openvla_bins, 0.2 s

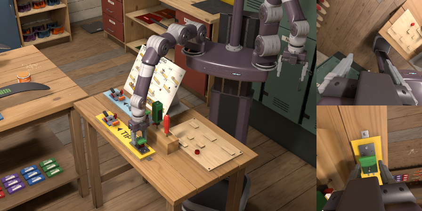R -94 167 2088, 0 84 55, -80 33 -51, 54. L 596 -136 1885, 0 84 55, -92 -21 33, 94. Base. Camera 1346, 0 -84 -55

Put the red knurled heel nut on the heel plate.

128 113 116 128 130 129 145 128 128 128 128 128 128 255 128 128 128
